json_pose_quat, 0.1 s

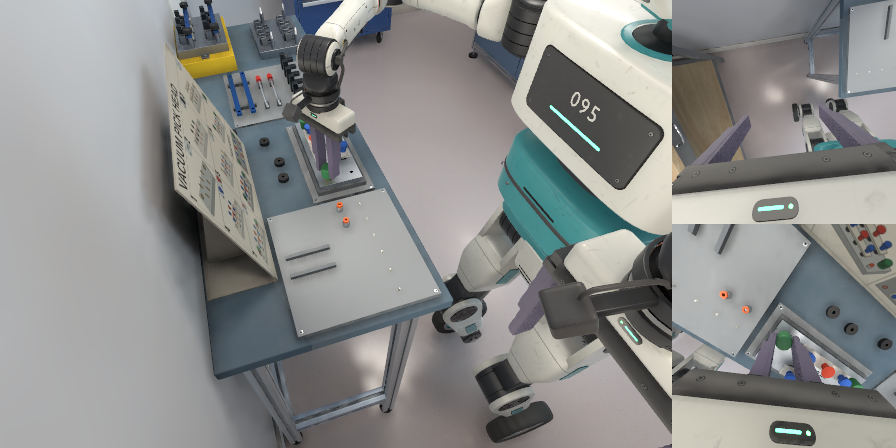R 417 -304 45, 0 0 -100, 47 -89 0, 29. L 340 275 249, 0 0 -100, 0 -100 0, 128. Base. Camera 568 323 653, -16 -60 -78, -95 30 -4
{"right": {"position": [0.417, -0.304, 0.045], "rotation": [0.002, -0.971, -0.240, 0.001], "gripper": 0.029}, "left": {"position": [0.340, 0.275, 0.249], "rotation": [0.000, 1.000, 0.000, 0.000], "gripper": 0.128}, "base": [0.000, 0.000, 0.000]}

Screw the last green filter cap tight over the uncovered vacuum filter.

{"right": {"position": [0.417, -0.304, 0.041], "rotation": [0.002, -0.983, -0.182, 0.000], "gripper": 0.020}, "left": {"position": [0.339, 0.275, 0.249]}}
